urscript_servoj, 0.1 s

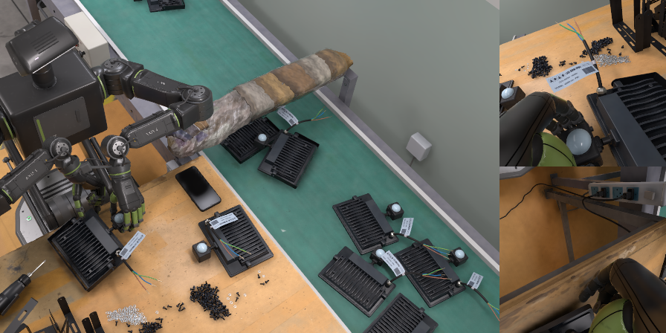R joints 96 29 -83 137 66 -91 -16, 377 -65 784, 73 -35 -58, -9 80 -59, 22, tips 15 21 124, 16 72 125, 6 44 75, -10 40 66, -22 39 60. L joints 102 28 -88 116 62 -78 103, 468 -12 815, 4 -33 -94, -100 -9 -1, 41, tips 15 -21 124, 20 -77 125, 4 -77 125, -13 -77 121, -28 -73 109. Torso joints 160. Camera 1385 -316 2331, -46 39 -80, 58 81 6
servoj([1.6766, 0.5125, -1.4526, 2.3874, 1.1506, -1.5819, -0.2798]) # right
rq_move(195) # right
set_thumb([0.015, 0.021, 0.124]) # right
set_index([0.016, 0.072, 0.125]) # right
set_middle([0.006, 0.044, 0.075]) # right
set_ring([-0.010, 0.040, 0.066]) # right
set_little([-0.022, 0.039, 0.060]) # right
servoj([1.7719, 0.4849, -1.5355, 2.0161, 1.0905, -1.3662, 1.8046]) # left
rq_move(146) # left
set_thumb([0.015, -0.021, 0.124]) # left
set_index([0.020, -0.077, 0.125]) # left
set_middle([0.004, -0.077, 0.125]) # left
set_ring([-0.013, -0.077, 0.121]) # left
set_little([-0.028, -0.073, 0.109]) # left
set_torso([0.160])

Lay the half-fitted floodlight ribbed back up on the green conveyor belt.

servoj([1.6767, 0.5110, -1.4530, 2.3868, 1.1506, -1.5828, -0.2790]) # right
rq_move(214) # right
set_thumb([0.015, 0.027, 0.124]) # right
set_index([0.016, 0.068, 0.125]) # right
set_ring([-0.010, 0.041, 0.066]) # right
set_little([-0.021, 0.039, 0.060]) # right
servoj([1.7719, 0.4865, -1.5333, 2.0156, 1.0935, -1.3666, 1.8070]) # left
rq_move(186) # left
set_thumb([0.019, -0.058, 0.110]) # left
set_index([0.020, -0.055, 0.120]) # left
set_middle([0.004, -0.066, 0.122]) # left
set_ring([-0.013, -0.072, 0.121]) # left
